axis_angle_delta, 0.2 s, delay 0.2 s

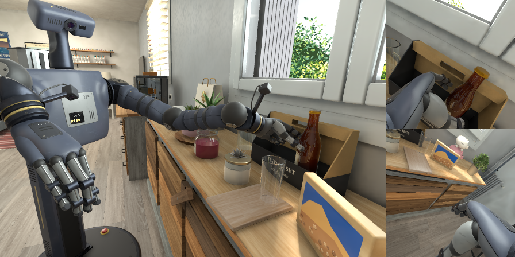R 450 -282 942, 0 0 -100, 100 0 0, 96, tips 15 -12 123, 21 106 124, 4 106 125, -13 107 122, -28 104 102. L 837 170 961, 86 -2 -51, -3 -100 0, 75, tips 15 -2 125, 24 -92 126, 6 -92 126, -10 -40 66, -21 -39 60. Camera 786 -482 1150, -40 88 -25, 91 42 1

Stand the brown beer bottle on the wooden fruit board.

right position: 0.0 0.0 0.0
left position: 2.3 0.0 -1.3; rotation: 0.30 -0.91 -0.29 0.1; thumb: 0.0 0.0 0.0; index: 0.0 0.0 0.0; middle: 0.0 0.0 0.0; ring: 0.0 0.0 0.0; little: 0.0 0.0 0.0
